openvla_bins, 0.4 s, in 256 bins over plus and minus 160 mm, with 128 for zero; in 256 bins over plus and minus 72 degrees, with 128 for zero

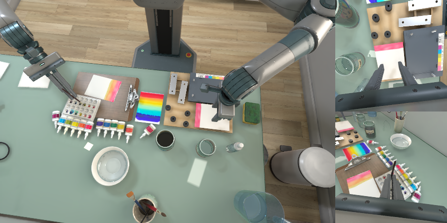R -395 -66 719, 43 74 52, -78 59 -19, 5. L 201 6 729, 1 32 95, 11 -94 31, 50. Base. Camera 770, -1 -32 -95

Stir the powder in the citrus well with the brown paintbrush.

128 128 128 128 128 128 0 128 128 128 128 128 128 100 128 128 128
